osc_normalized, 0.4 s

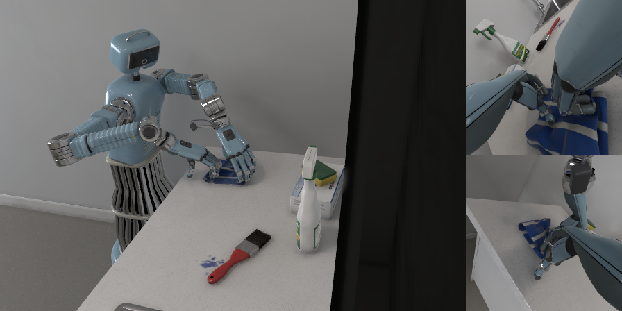R 501 -332 23, -11 -3 -99, 91 40 -11, 59, tips 16 52 128, 25 127 127, 7 128 127, -11 128 122, -28 131 106. L 626 -303 26, -2 21 -98, -69 70 17, 60, tips 16 -51 128, 25 -128 127, 7 -127 127, -11 -128 123, -27 -131 106. Camera 1051 -1419 758, -32 81 -49, 95 32 -8

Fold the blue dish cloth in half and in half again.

[-0.040, 0.007, 0.001, 0.000, 0.000, 0.000, -0.08, 0.000, 0.000, 0.000, -0.006, 0.002, 0.006, 0.000, 0.000, 0.000, 0.000, 0.000, 0.000, 0.000, 0.000, 0.000, 0.000, 0.000, 0.000, 0.000, 0.000, 0.000, -0.13, 0.000, 0.000, 0.000, -0.002, 0.006, 0.004, 0.000, 0.000, 0.000, 0.000, 0.000, 0.000, 0.000, 0.000, 0.000]
